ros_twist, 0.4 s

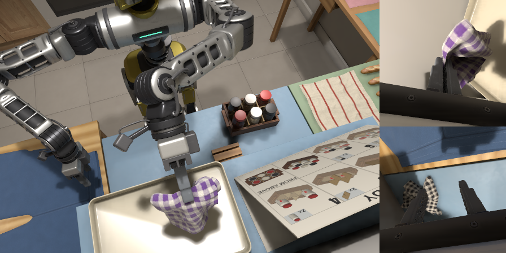R 432 -347 1003, 34 0 -94, -94 0 -34, 54. L 643 -27 1366, 84 0 -55, -55 0 -84, 3. Base. Camera 713 -22 1849, -38 7 -92, 28 96 -4

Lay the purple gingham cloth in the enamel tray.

right_twist: {linear: {x: 0.000, y: 0.000, z: 0.000}, angular: {x: 0.00, y: 0.00, z: 0.00}}
right_gripper: {position: 0.054}
left_twist: {linear: {x: 0.115, y: 0.000, z: -0.043}, angular: {x: 0.01, y: -0.18, z: 0.00}}
left_gripper: {position: 0.000}
cmd_vel: {linear: {x: 0.000, y: 0.000}, angular: {z: 0.000}}
